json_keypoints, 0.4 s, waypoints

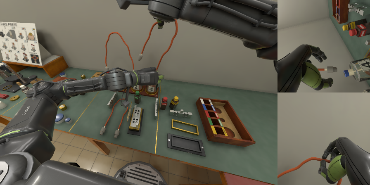R 569 31 448, 70 -1 -71, 71 -1 70, 0, tips 18 37 107, 19 54 108, 7 45 63, -10 43 56, -22 42 51. L 509 39 220, 90 -4 -43, -1 99 -12, 54, tips 15 -12 124, 24 -81 125, 7 -81 125, -10 -40 66, -21 -39 60. Base. Head 13 45. Camera 102 19 509, 69 15 -71, 22 -98 0
{"right": {"points": [484.1, 31.7, 533.4, 561.6, 31.0, 441.2, 575.8, 30.8, 455.3], "thumb": [17.6, 36.6, 107.1], "index": [19.0, 54.3, 108.1], "middle": [6.6, 45.3, 62.6], "ring": [-9.9, 43.5, 56.2], "little": [-22.1, 41.9, 51.1]}, "left": {"points": [401.3, 44.3, 271.7, 509.0, 76.0, 215.3, 509.8, 2.2, 224.5], "thumb": [15.2, -11.9, 124.2], "index": [23.9, -81.3, 125.3], "middle": [6.6, -81.2, 125.2], "ring": [-9.9, -40.3, 66.2], "little": [-21.4, -38.6, 59.8]}, "base": [0.0, 0.0, 0.000], "head": [0.219, 0.785]}

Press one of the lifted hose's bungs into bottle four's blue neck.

{"right": {"points": [484.5, 31.9, 533.3, 561.9, 31.3, 441.1, 576.1, 31.1, 455.2], "thumb": [18.6, 44.4, 103.1], "index": [20.0, 48.3, 105.1], "middle": [6.6, 45.3, 62.5], "ring": [-9.9, 43.6, 56.0], "little": [-21.5, 42.1, 51.9]}, "left": {"points": [414.2, 33.0, 268.5, 523.4, 62.0, 217.4, 523.5, -0.3, 220.3], "thumb": [15.3, -18.6, 124.2], "index": [23.9, -74.9, 125.3], "middle": [6.6, -74.8, 125.2], "little": [-21.0, -39.1, 59.5]}, "base": [0.0, 0.1, 0.000], "head": [0.216, 0.785]}
